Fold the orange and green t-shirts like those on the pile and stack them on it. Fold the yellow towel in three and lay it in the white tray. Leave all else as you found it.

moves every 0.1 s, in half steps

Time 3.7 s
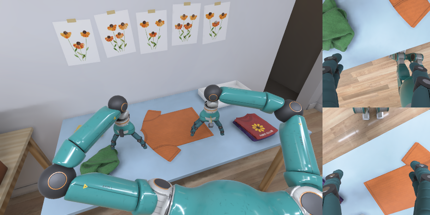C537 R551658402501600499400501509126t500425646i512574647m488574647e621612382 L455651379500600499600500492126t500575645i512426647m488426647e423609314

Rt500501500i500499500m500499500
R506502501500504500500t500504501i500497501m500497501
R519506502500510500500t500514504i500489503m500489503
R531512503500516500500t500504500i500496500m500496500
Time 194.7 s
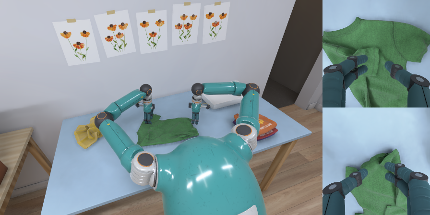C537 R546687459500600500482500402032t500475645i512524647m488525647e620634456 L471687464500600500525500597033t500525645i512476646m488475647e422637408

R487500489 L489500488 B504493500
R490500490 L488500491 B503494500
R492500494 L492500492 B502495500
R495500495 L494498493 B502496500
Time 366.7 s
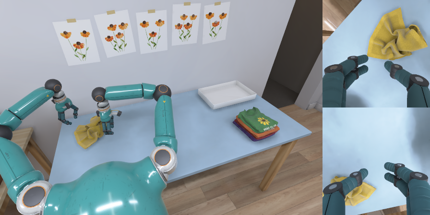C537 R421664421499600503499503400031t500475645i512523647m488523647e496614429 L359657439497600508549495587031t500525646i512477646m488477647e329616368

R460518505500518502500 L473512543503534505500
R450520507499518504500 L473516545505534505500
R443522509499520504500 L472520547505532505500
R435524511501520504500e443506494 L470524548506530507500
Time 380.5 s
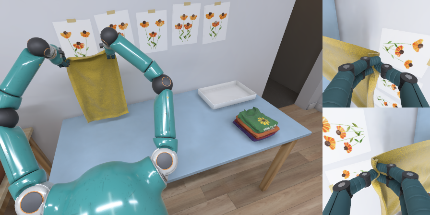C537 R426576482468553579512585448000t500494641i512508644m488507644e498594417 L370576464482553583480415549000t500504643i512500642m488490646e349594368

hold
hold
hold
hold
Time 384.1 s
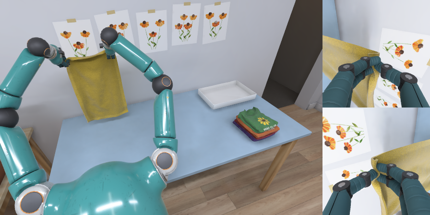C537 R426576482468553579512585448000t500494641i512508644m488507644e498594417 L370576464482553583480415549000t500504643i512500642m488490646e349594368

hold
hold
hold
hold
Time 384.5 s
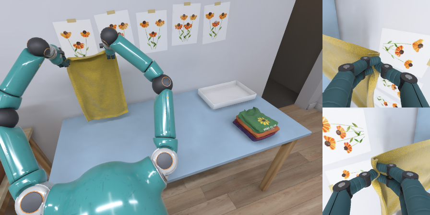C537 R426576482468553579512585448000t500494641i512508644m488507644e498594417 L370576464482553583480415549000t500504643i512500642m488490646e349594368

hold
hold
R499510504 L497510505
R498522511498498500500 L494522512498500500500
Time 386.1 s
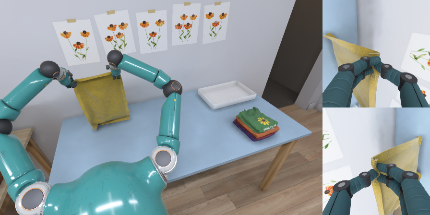C537 R428607477470564571517576438000t500495641i512508644m488507645e509606424 L370607459483564575477424560000t500504643i512500642m488490647e336605368

R513530458491500496500 L513530458491500498500
R513530460491500496500 L513532460489500498500
R514532462491500496500 L512532460489500498500
R512536462491500496500e520502496 L514534462489500498500
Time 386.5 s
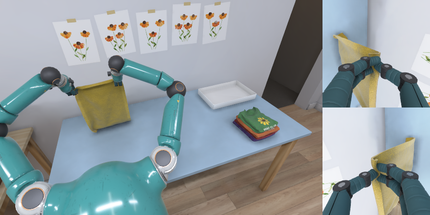C537 R431614468472570566519572433000t500495641i512508644m488507645e513607424 L373614450483569570476428565000t500504643i512500642m488489647e333606365

R512536462491500496500 L512536462489500498500
R512536462491500496500 L512536464489500498500
R510536465490500494500 L512536464491500498500e489500486
R510536465491500496500 L510536465491500498500
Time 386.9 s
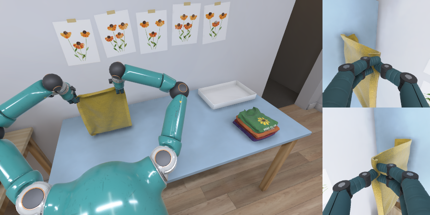C537 R433621461474574562521567429000t500495641i512508644m488507645e517608423 L376621443484574566475433570000t500504643i512500642m488489647e330607363

R512536464491500496500t500523486 L512536462491500498500
R512538464493500495500 L512538464489500498500
R510538465491500496500 L512538464489500498500
R512536464491500496500 L510536465489500498500
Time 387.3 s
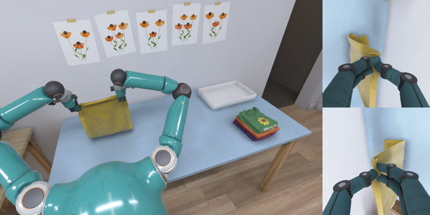C537 R436629453476578558522562425000t500495641i512508645m488507645e520610423 L378629434485578560474438574000t500504643i512500642m488489647e328608361

R512536464491500496500m500479489 L512536462489500498500
R510538465491500496500i500478489 L512536464491500498500m500514494
R510538465490500494500 L510538465491500498500
R510536465490500494500t500523485e510500498 L510538465489500496500
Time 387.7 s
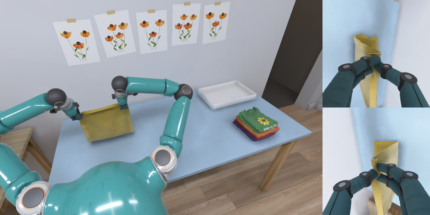C537 R439639444480583552525555420000t500495642i512508645m488507645e522611424 L381639425486583554474444579000t500504643i512500642m488489647e326610360

R512538464491500496500 L512538464489500496500
R512538464491500496500m500479488 L512538464489500498500
R510538465489500496500 L510538465489500498500
R511538467489500496500 L511536467489500498500
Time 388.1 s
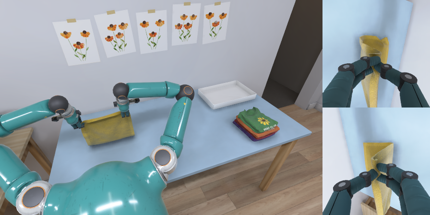C537 R441646437482587546526550417000t500495642i512508645m488507645e524612423 L384646418487587548473450582000t500504643i512500642m488489647e325612359

R511538467488500494500 L510538465489500496500
R510538465488500494500 L512538464487500497500e497502497
R510538465488500494500 L512538464487500499500
R513538466491500496500 L513538466489500498500
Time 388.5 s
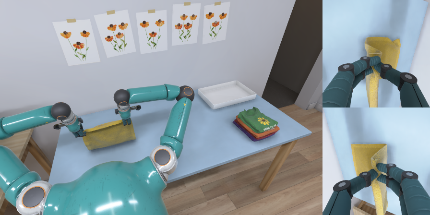C537 R444656428486591538528541413000t500495641i512508645m488507645e524614424 L386656409489591540472459587000t500504643i512500642m488489647e324612359

R511538467491500496500 L511538467489500496500
R511538467488500494500e500504502 L511538467487500497500
R510540465486500493500e498504502 L510538465487500499500
R511536467488500494500 L511538467487500499500
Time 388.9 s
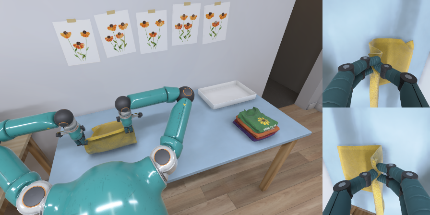C537 R447665420489595530529532410000t500495641i512508645m488507645e524616425 L389664401490594532471467590000t500504643i512500642m488489647e324615360

R508530473491500496500 L508530473487500497500
R506522482493500495500 L506520482491500498500
R504512491495500497500 L502512491
hold
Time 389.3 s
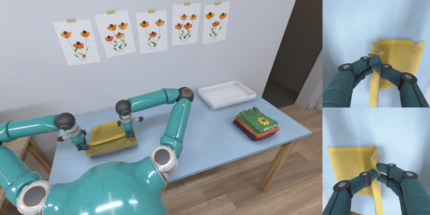C537 R448668417491596526529528409000t500495641i512508645m488507645e523617426 L390668398491596527471472591000t500504643i512500642m488489647e324616361

hold
hold
hold
hold
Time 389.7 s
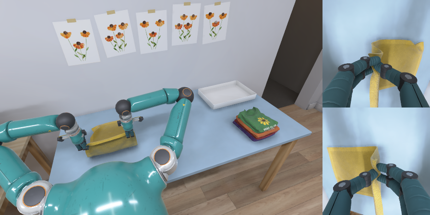C537 R448668417491596526529528409000t500495641i512508645m488507645e523617426 L390668398491596527471472591000t500504643i512500642m488489647e324616361

hold
hold
hold
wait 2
R498506502493500497500 L498504502493500497500
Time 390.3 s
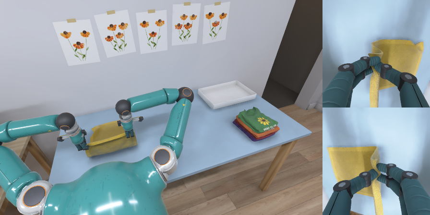C537 R448668417492596526529527408000t500495641i512508645m488507645e524617426 L390668398492596526471472592000t500504643i512500642m488489647e324616361

R495512505489500496500 L497510507487500497500
R493522514483500496500 L495518513482500494500
R492528520478500493500 L494526520478500493500
R491530525475500491500 L492528527476500493500
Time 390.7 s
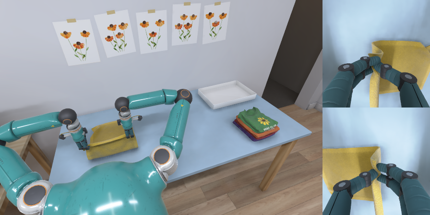C537 R446674420496599512530512405000t500495641i512508645m488507645e522621428 L389673401496599511470488595000t500503642i512500642m488489647e323620363

R490530529478500493500 L490530529478500493500
R491530531478500493500 L490530529478500493500e504520518
R491528531480500494500 L491528531480500492500e506516517
R489528531482500494500 L489528533482500494500
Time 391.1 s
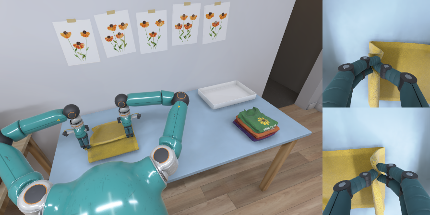C537 R444680426501600495530495405000t500495641i512508645m488507645e519627431 L387679408502600495470505595000t500503642i512500642m488489647e325625368

R489528531482498494500 L489528533482500494500
R489528533482500494500 L491530531482500494500
R491530533485500495500 L491528533485500495500
R491530531487500495500e477518509 L489528533487500497500
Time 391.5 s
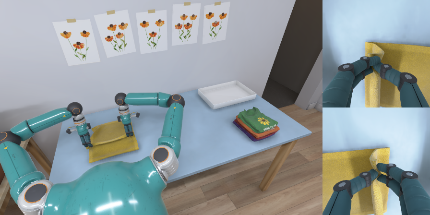C537 R442686432505598483530482406000t500495641i512508645m488507645e514632433 L385685414505598483470518594000t500503642i512500642m488489647e327630373

R489528531487500495500e475514508 L489530531487500497500
R489528531487500497500 L489530531487500495500
R491530533487500497500 L491530531487500495500
R489526533487500495500 L491526531487500497500
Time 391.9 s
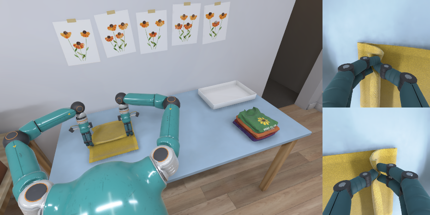C537 R440693440509595471529470409000t500495641i512508645m488507645e508636435 L383692421509595471471530591000t500503642i512500642m488489647e331635378

R489528531487500495500 L491530531487500497500
R489530531489500496500 L489530531489500496500
R491530531489500496500 L491528531489500496500
R491528531489500496500 L491528531489498496500
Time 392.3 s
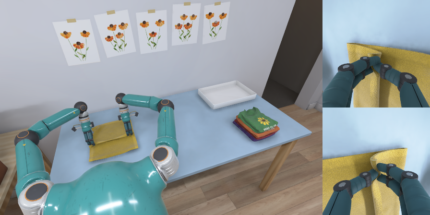C537 R438698445512592463528461412000t500495641i512508645m488507645e500642437 L381697427512592463472539588000t500503642i512499643m488489647e336641384

R491528531491500496500 L491528531489500496500
R491524525493500497500 L491524525491500498500
R494516518494500499500 L494518518496500499500
R498508509 L498508509498500498500
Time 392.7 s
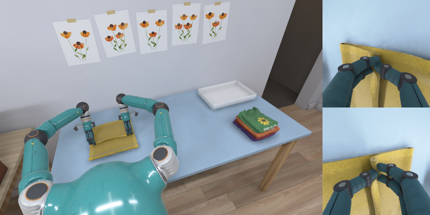C537 R436703451513589457527455415000t500495641i512508645m488507645e492646437 L379703433514589457473545585000t500503642i512499643m488489647e342645389

hold
L500500500
hold
R500500500500500498500
Lt500492496
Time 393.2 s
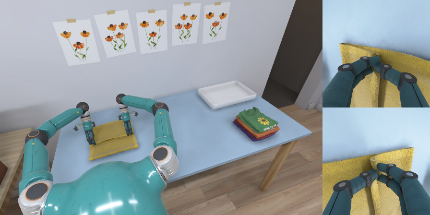C537 R436704451514589457527454415000t500495641i512508645m488507645e492647437 L379703433514589456473546585000t500503642i512499643m488489647e343645389

Rt500514492i500486493m500487493 Lt500498499i500497501m500509496
R500500502t500496500i500502499m500502499 L500498502500500502500t500511502i500487503m500498498
R500498502t500483504i500513502m500513502 Lt500519503i500480504m500490499
R499498504t500481505i500514502m500515502 L501498504t500520503i500479504m500489500
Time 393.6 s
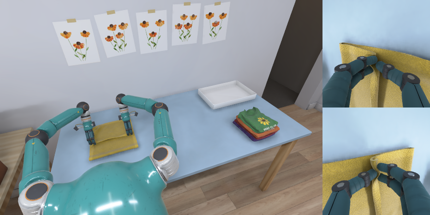C537 R436703451514589457527454415004t500490642i512512645m488511645e491647437 L379703433513589457472545585007t500512644i512490645m488486646e343645389

R497496507502500500500t500484504i500512502m500513502 L497498507502500500500i500486502m500491501
R497496507t500494501i500505500m500506500 L495496507504500501500t500505501i500494501
R498494509504500501500t500499500 L496494509504500501500t500501500i500499500m500499500
R496492511507500503500 L498492511504500501500
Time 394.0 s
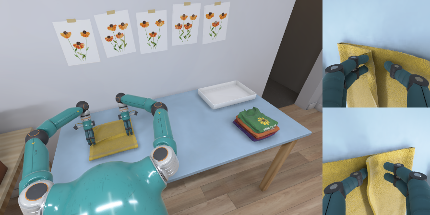C537 R436703453514590458527456414029t500476646i512522647m488522646e490646437 L378702434513590459472543586029t500524646i512478647m488478647e344645389

R495492513507500503500 L497492513507500503500t500499500
R494492518507500503500e494488499 L494492518509500502500
R493492522511500504500e498482498 L493492522511500504500
R491490525513500503500 L492490527513500505500
